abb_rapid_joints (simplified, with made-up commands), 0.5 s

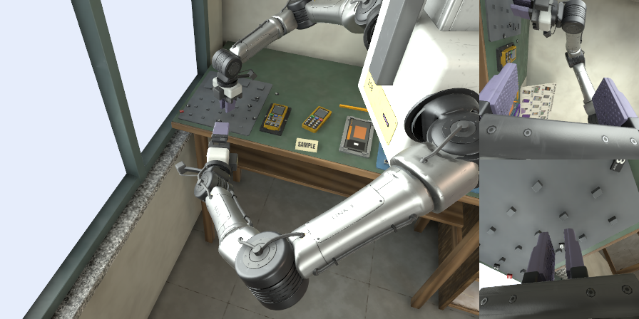R joints 35 63 -60 105 63 -76 -2, 427 -384 915, 0 0 -100, -65 76 0, 16. L joints 67 25 -105 92 20 31 132, 445 -81 1045, -12 -99 0, 0 0 100, 94. Torso joints 469. Base. Camera 433 661 1787, -3 -67 -74, -100 4 1
T_ROB_R: MoveAbsJ [35.3,63.3,-59.8,104.6,63.3,-76.2,-2.1], v10, fine, tool0;
T_ROB_R: g_MoveTo 15.9;
T_ROB_L: MoveAbsJ [67.1,25.4,-105.2,92.4,19.5,31.5,132.2], v10, fine, tool0;
T_ROB_L: g_MoveTo 94.0;
Set_torso [468.9];
Set_base [0.0,0.0,0.0];

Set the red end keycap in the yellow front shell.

T_ROB_R: MoveAbsJ [45.5,48.4,-56.3,76.0,63.4,-81.1,2.7], v300, fine, tool0;
Set_base [-0.1,-0.2,0.0];
